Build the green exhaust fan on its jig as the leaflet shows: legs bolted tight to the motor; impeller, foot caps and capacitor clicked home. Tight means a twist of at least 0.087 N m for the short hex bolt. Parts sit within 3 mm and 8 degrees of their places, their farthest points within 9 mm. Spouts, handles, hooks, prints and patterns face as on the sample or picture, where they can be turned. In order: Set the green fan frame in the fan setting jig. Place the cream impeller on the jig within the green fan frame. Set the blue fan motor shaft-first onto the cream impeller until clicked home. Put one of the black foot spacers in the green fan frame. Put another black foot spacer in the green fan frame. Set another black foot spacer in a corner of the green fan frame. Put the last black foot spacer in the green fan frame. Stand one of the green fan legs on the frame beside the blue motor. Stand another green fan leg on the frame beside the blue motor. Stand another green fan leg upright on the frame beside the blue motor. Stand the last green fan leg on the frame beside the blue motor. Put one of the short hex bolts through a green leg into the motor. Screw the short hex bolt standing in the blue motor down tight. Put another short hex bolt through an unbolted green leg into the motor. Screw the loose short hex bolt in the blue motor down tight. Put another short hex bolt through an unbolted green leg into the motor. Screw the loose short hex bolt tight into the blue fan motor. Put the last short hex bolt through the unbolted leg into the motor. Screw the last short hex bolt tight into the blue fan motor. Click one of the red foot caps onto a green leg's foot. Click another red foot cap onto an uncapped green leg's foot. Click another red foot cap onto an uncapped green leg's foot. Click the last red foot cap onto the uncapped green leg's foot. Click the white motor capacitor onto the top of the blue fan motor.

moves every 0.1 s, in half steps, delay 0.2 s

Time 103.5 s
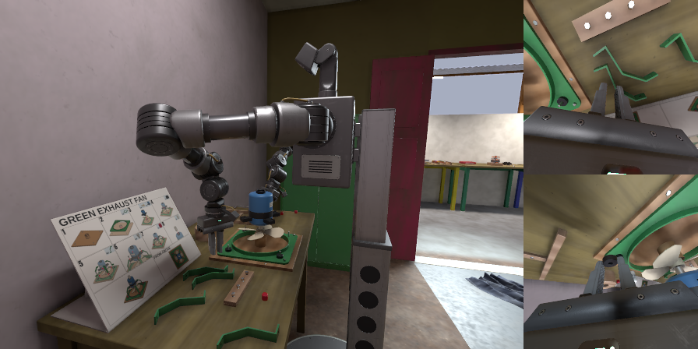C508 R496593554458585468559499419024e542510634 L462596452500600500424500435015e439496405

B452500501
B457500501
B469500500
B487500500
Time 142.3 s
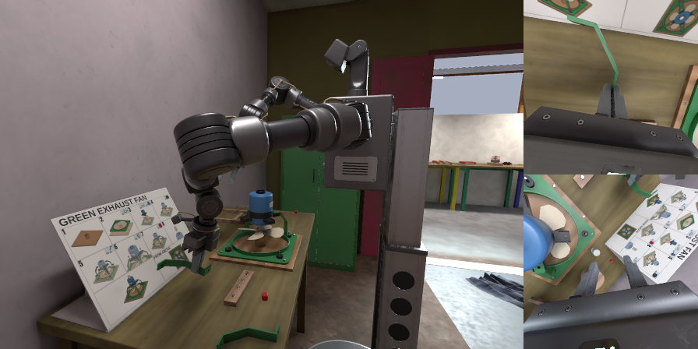C508 R462544495470591470436458436045e517445556 L451597427477597509541501591003e476505365

L499478545511538514500
L501476546511538514500
L501476546511536513500
L500478543512536511500
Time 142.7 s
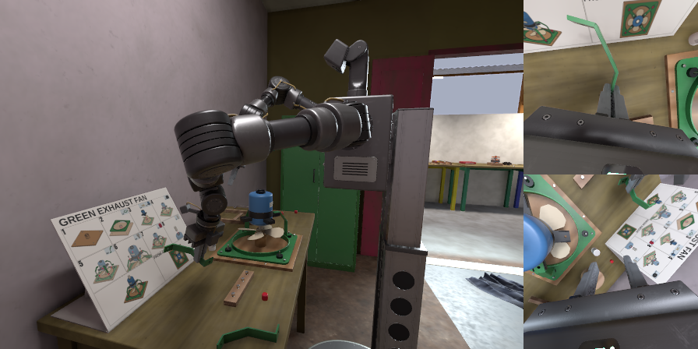C508 R462544495470591470436458436045e518446556 L451593436472593522563500578003e477504364

L502478544512536511500
L502478544515536510500
L503476547516538508500
L503476547516538508500
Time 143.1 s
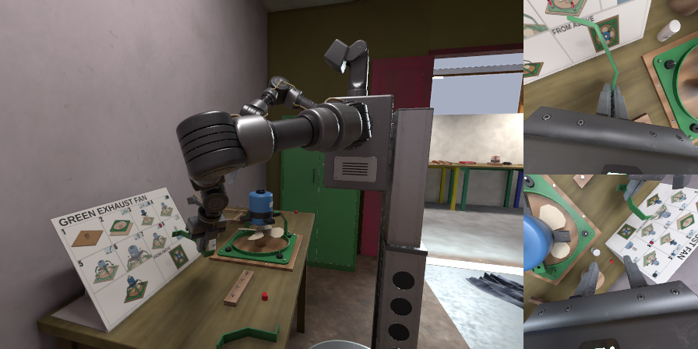C508 R462544495470591470436457436045e518445556 L451589444472589535579500562003e479504362

L504476545516536508500
L504476545517536507500
L505478543518536505500
L506476544518538505500
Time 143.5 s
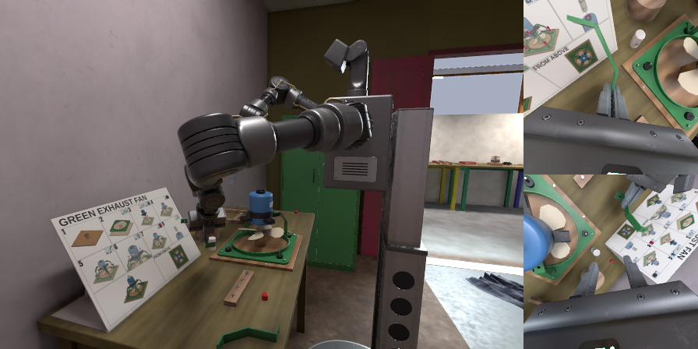C508 R462544495470591470436458436045e518445556 L452585453478583551592500540003e480505360

L506476544516538504500e488494514
L506476544517538502500
L506476544518536500500
L507476542518536500500
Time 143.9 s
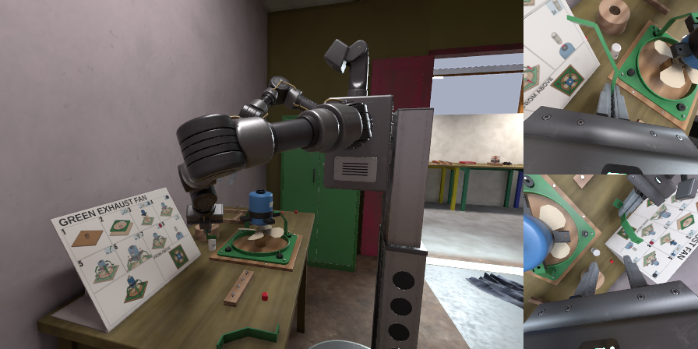C508 R462544495470591470436458436045e518446556 L453580462491576564599500515003e479505362

L507476542516536499500
L507476542517538498500
L508476540518538496500
L509476539516536495500
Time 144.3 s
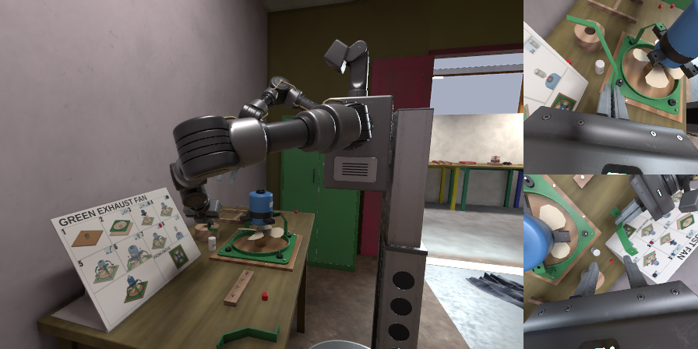C508 R462544495470591470436458436045e518446556 L454575471511567573599500486003e475505367

L511474540516536495500
L511474540516536495500
L509476539515536492500
L507476538514536491500
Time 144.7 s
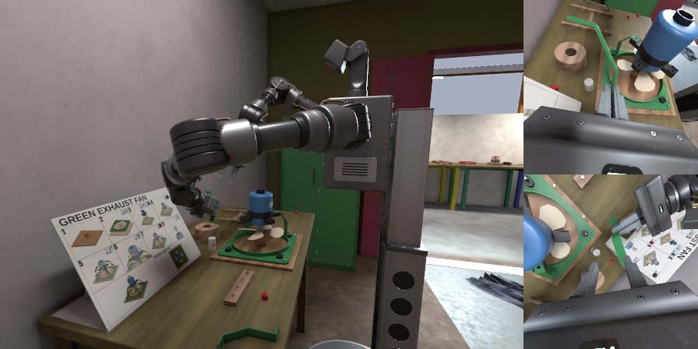C508 R462544495470591470436458436045e518446556 L456570479532558575592500461003e470506376

L507476538514536491500
L508476536514536491500
L508482529511530492500
L507486522506522492500
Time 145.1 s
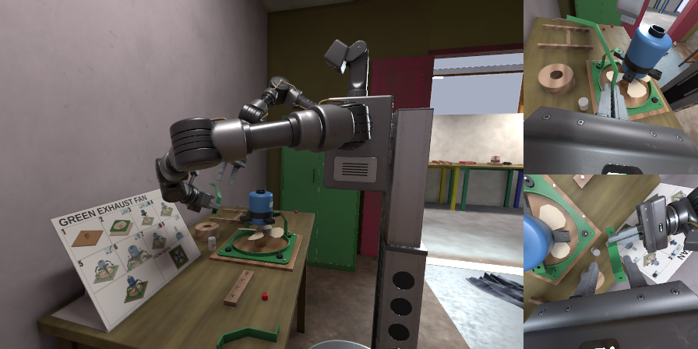C508 R462544495470591470436458436045e518446556 L458565486554548570579500439003e464504390

L504492509
L503496504501504498500
L501498498
hold
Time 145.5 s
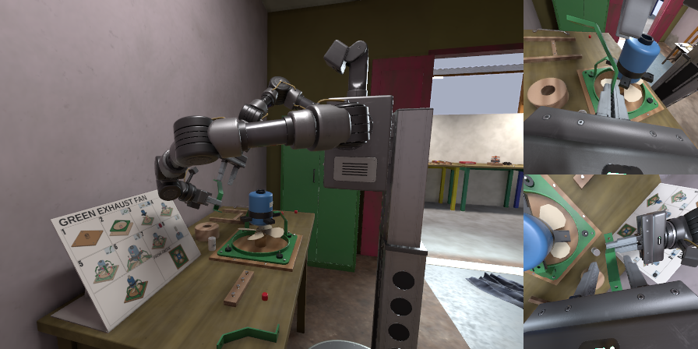C508 R462544495470591470436457436045e518446556 L458563490564543564571499429003e461503402

hold
R496510498
R493524496
R488538492
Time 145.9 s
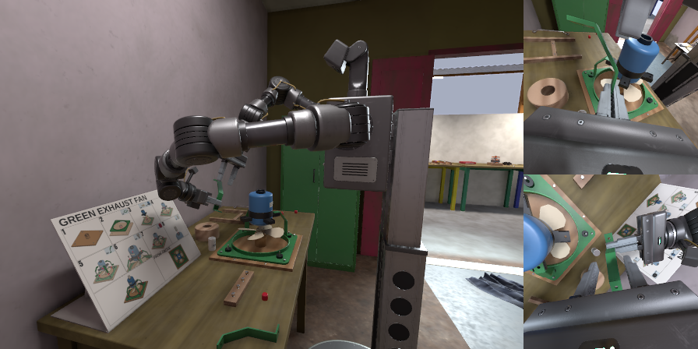C508 R462544495470591470436457436045e518446556 L459563490564543564571499429003e461503402

R485542490
R484542487
R486540488e478544495
R491528491e482538500
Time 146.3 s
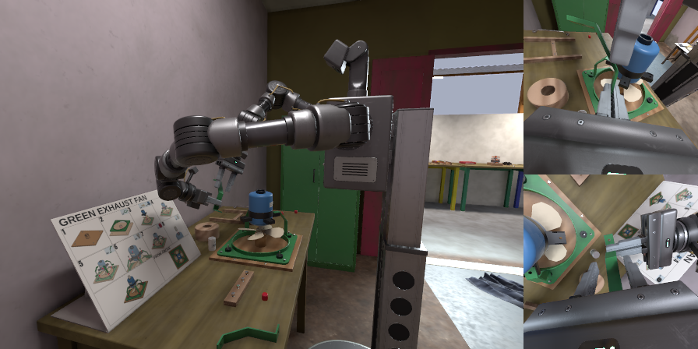C508 R460551493470591470436458436045e515451554 L458563490564543564571499429003e461503402

R496518495498502499500e490524502
Re496508498
R500502500500500500500
hold
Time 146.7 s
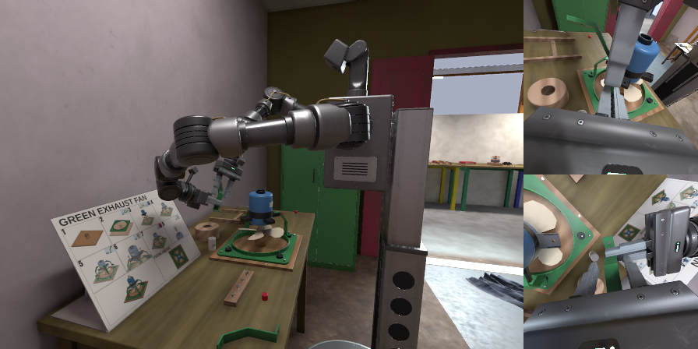C508 R458557492470591470435458437045e511458553 L459563490564543564571499429003e461502402

R500500500500500500460
R500500500500500500460
R500498500500500500460
R500498500500500500470
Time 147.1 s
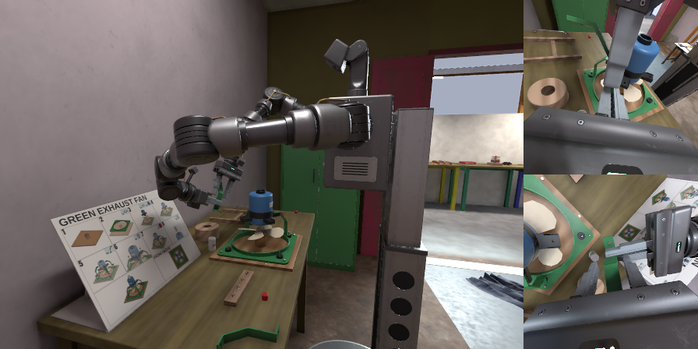C508 R458557492470591470435458437037e511458553 L459563490564543564571499429003e461502402

R502500501
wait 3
L500500500500500500521
hold
hold
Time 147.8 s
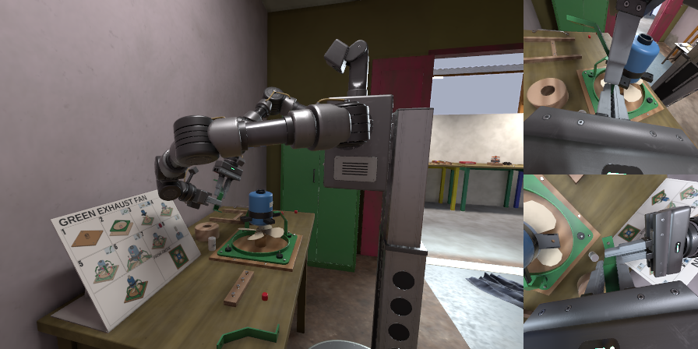C508 R458557491470591470435458437021e511458553 L459563490564543564571499429003e461502402

hold
hold
hold
hold
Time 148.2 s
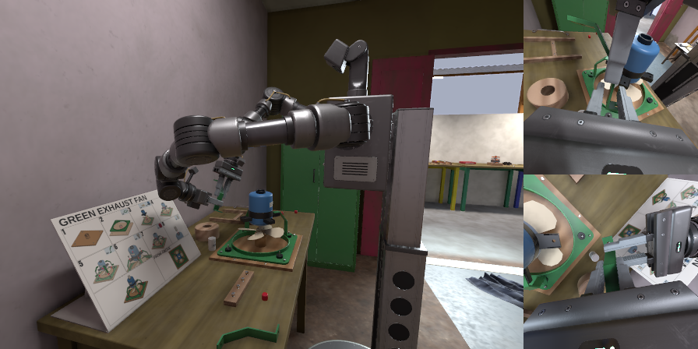C508 R458557492470591470435458437021e511458553 L459563490564543564571499429024e461502402

hold
L489492490
R502500501 L480486478499498502500
R511504510500504500500 L467480465495492506500
R519510516503508499500 L464482457491484509500
R518508509505520498500 L477494454485476512500
R513502493506532497500 L498512452481470515500
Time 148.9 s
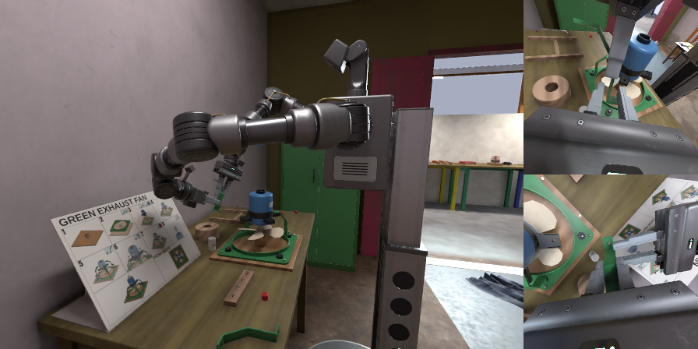C508 R458557492470591470435458437021e511458553 L456561487563543564571499430024e461500400

R507496479509538496500e494504456 L512522450478470516500
R505494473510540494500e492510451 L514526447479468514500
R505494473508540493500 L515526449477468513500
R506496476506540492500 L516526452477468510500
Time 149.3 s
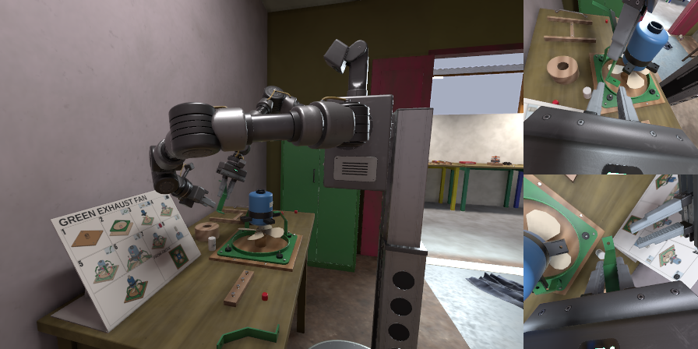C508 R461558493468592478425461447021e511457549 L452561478548556568582499443024e466497384

R508500480506540492500 L517526450475470509500
R508504484505540491500 L518526448475470509500
R508510488504540493500 L517526446476470508500
R507516495502538492500 L516526447475470505500
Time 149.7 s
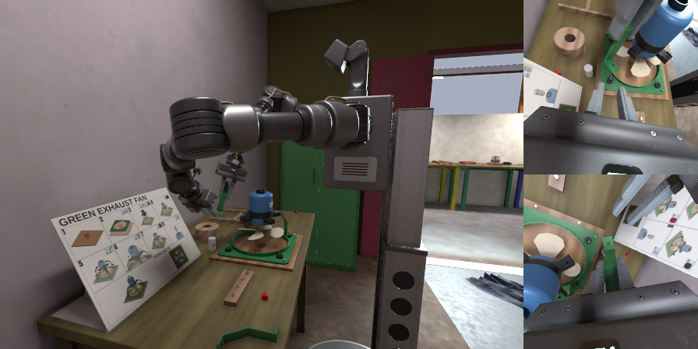C508 R462558488469595492411468467021e510459538 L455567468528569566593499462024e472497371

R509522500502540492500 L516528447473468504500
R511526506500540491500 L518526448473470504500
R512530508498540490500 L519526447474470502500
R512532508497538492500e488540496 L520524445473470500500e505488491
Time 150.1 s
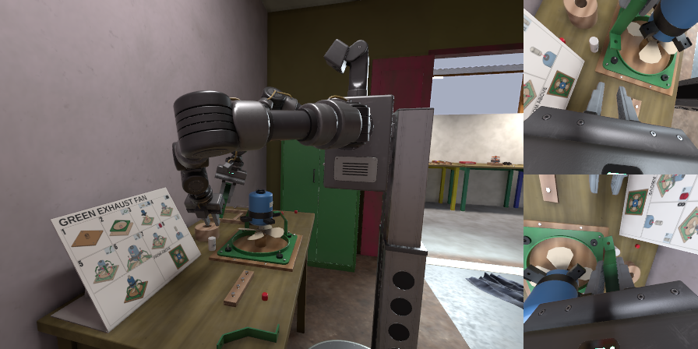C508 R464561486474597503403474496021e509463530 L459573456509583556599499486024e477496363

R512532508497538492500e487548502 L520524445473468500500e502488496
R512532508497538492500e489546503 L521524446474468498500e499490502
R511532510496540491500 L522526444473470495500
R512532508496540491500 L521524446474470493500
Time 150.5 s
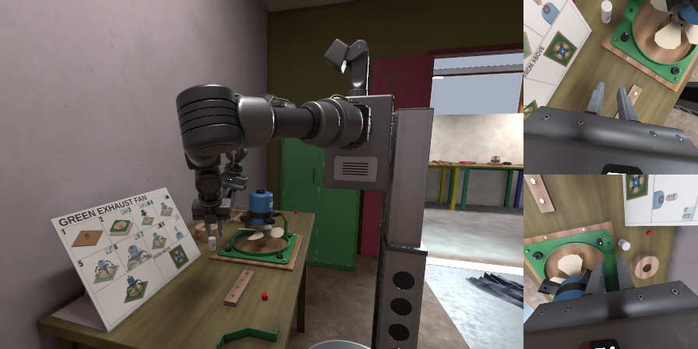C508 R466567487482598508405480523021e507471529 L463578445497591541600499508024e478494360

R512532508496540491500 L524524445474470493500
R512532508495540493500 L524522445474470493500
R510532507494540495500 L525522443473470491500
R512532508494538495500 L524522445474468489500
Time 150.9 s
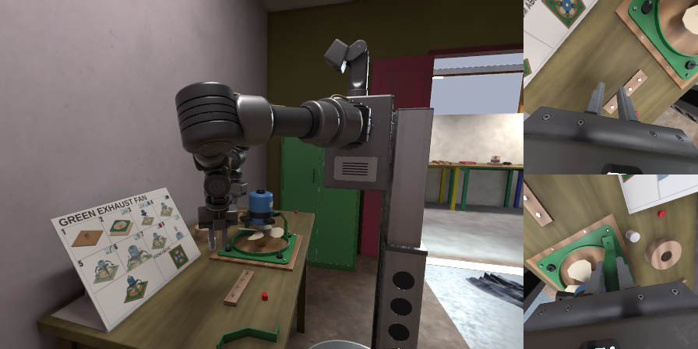C508 R468573489489599509412486546021e505479529 L466582435494597525596499527024e478493361

R510532507492538494500 L526522446475468487500
R509532505492540494500 L527522444478470486500
R506532501491540495500 L527522444478470486500
R504532500492536498500 L529522445477470484500
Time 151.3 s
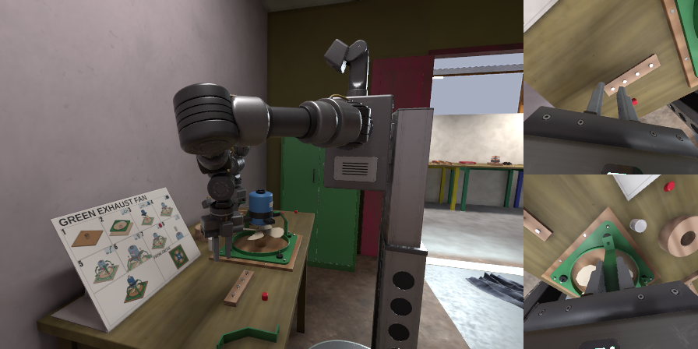C508 R470580490497600506430493571021e504486532 L472587423498600505587499549024e476493364

R503530499494524499500 L528522447480470483500
R500528500496512500500 L529520448480468483500
R500518500498504499500 L530520446481468481500e499506502
L529520448481470481500
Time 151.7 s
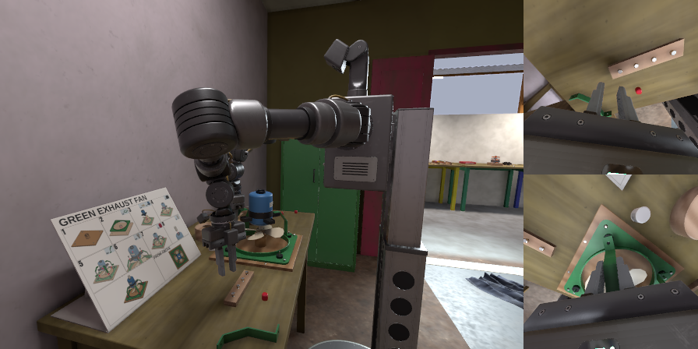C508 R471587490500600501449499586021e504493535 L477592412509599491575499567024e475495365

L529520449483470480500
L531520449484470478500
L531518449487470477500
L530518450487470477500
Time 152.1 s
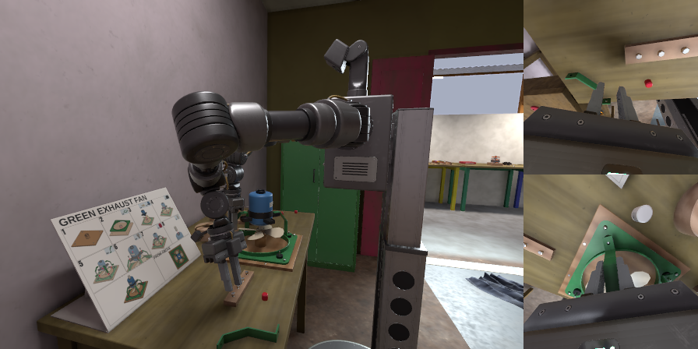C508 R471589490500600500450500587021e504495535 L483596401525595482558500581024e476497364

L529518452489470478500
L528518454490470477500
L524514463492476480500
L517510473496482487500
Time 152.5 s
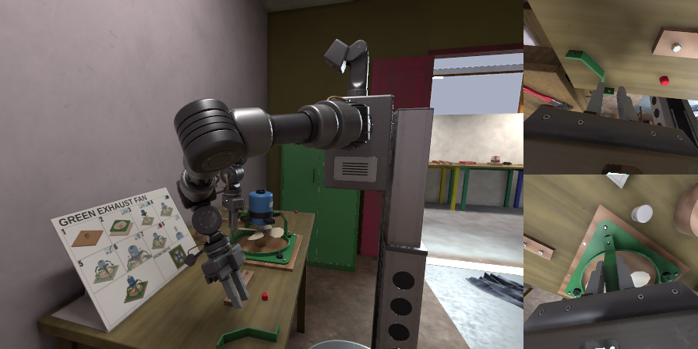C508 R471589490500600500450500587021e504495535 L489600391544588481540500592024e478501362

L509504487
L505500496499496497500
hold
L499500502
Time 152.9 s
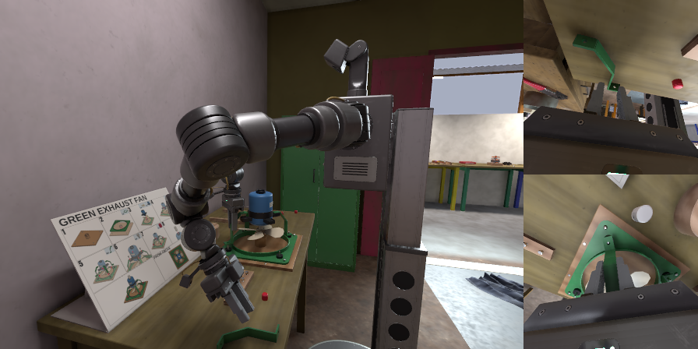C508 R471589490500600500450500587021e504495535 L493602385555582485527499596024e480503360

hold
R501502498
R501506498
R502510501
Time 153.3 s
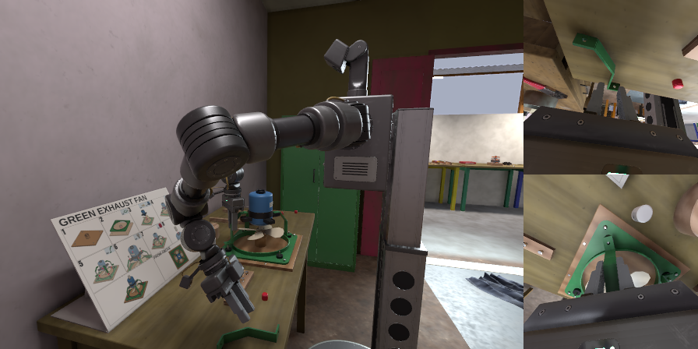C508 R471589490500600500450500587021e504495535 L493602385555582485527500596024e479503360

R502512501
R502512501
R500510500
R500510500
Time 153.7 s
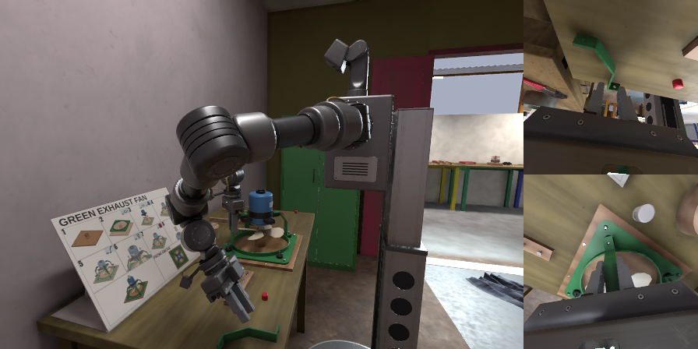C508 R471591490500600500450500587021e504496535 L493602385555582485527500596024e479503360

R500512500
R500512500
R500512500
R500512500
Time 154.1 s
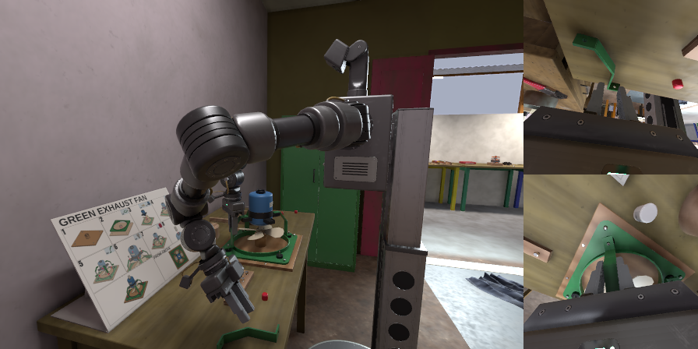C508 R471593490500600500450500587021e504498534 L493602385555582485527500596024e479503360

R502514501
R500500500
hold
hold
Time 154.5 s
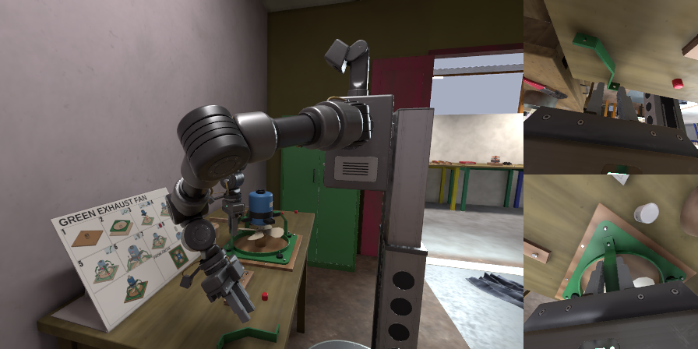C508 R471594490500600500450500587021e504498534 L493602385555582485527500596024e479503360

hold
hold
hold
R502500501500500500515 L507508499
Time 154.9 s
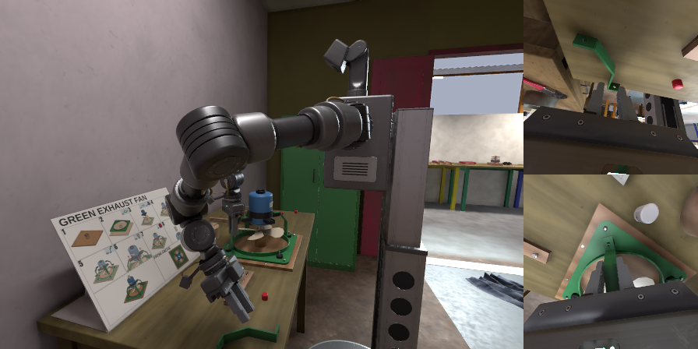C508 R471594490500600500450500587021e504498534 L493602385555582485527500596024e479503360

L515520497
L523530494
L526536493
R500500500 L526538493
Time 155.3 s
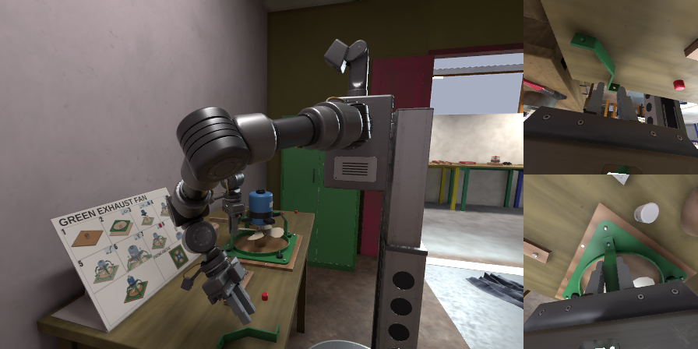C508 R471594490500600500450500587024e504498534 L494604385555582485527500596024e480504360

L523534494
L516524495
L510514498
hold
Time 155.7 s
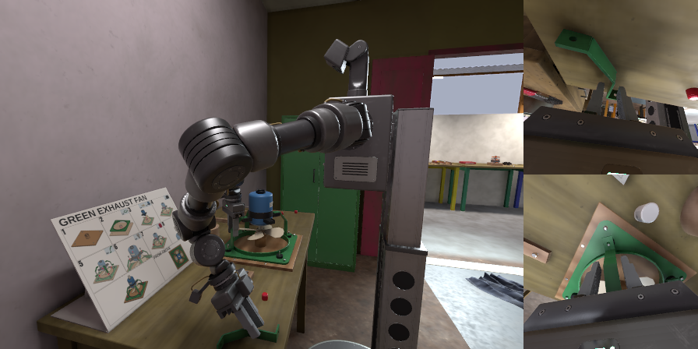C508 R471594490500600500450500587036e504498534 L499611383556582485527500596024e481509360

hold
hold
L500500500500502500476
hold
hold
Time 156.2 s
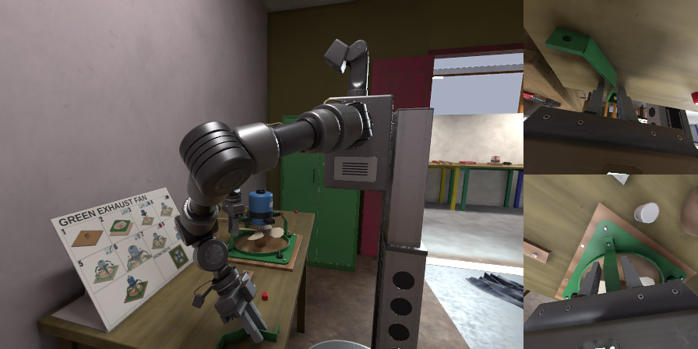C508 R471594490500600500450500587036e504498534 L500613383555582485527500596024e481510359

hold
hold
hold
hold
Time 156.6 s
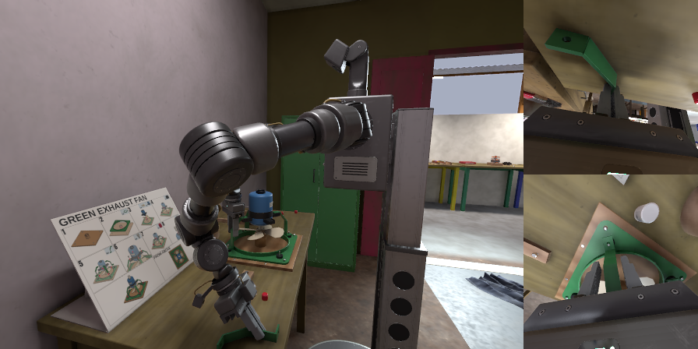C508 R471594490500600500450500587036e504498534 L500613383555582485527500596003e481510360

hold
R500484500 L502484501
R500466500 L500468500499502502500
R500444500 L496452503503510508500
R503430504 L489448508504520513500
R502414510 L476458519507528517500
R503410524 L466476530508532520500
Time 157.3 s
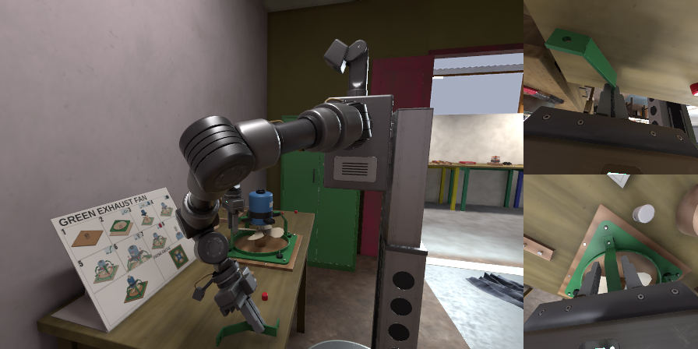C508 R471589490500600500450500587036e504494535 L500608383553583484530500595003e482506357

R504432558500500500500e506430557 L460488538510534521500
R506462593e510446584 L456490540512534520500
R507480616e514464604 L458488541513534518500e483484516
R509486622e519480607 L462488543513532518500
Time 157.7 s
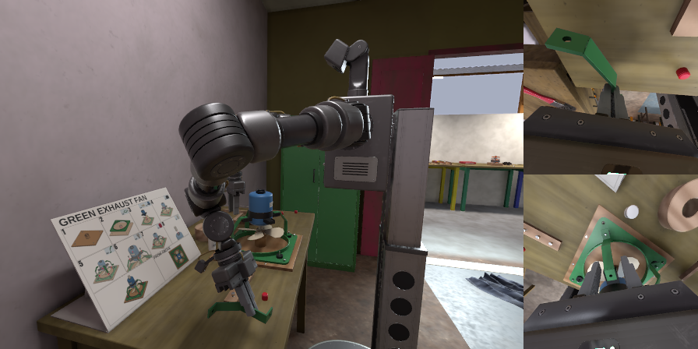C508 R472572495500600500450500587036e504482542 L494602388538590479549500587003e481502358

R509486622 L467488546515532519500
R509488617 L472490544516532517500
R507486616 L480490544517534515500
R507486616 L487492547518534514500
